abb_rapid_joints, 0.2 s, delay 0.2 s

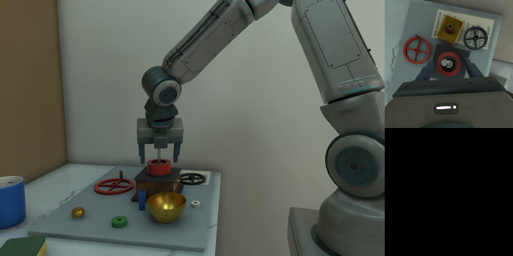R joints 41 20 42 122 -62 47 -70, 509 -133 118, 21 -46 -86, -91 -41 0, 77. Torso joints 488. Camera 257 504 316, 24 -96 -17, -97 -25 1
MoveAbsJ [40.5,20.1,42.1,121.9,-61.8,47.1,-70.2], vmax, fine, tool0;
g_MoveTo 77.2;
Set_torso [487.5];

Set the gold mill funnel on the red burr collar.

MoveAbsJ [46.4,9.6,46.7,114.7,-44.2,53.4,-89.6], vmax, fine, tool0;
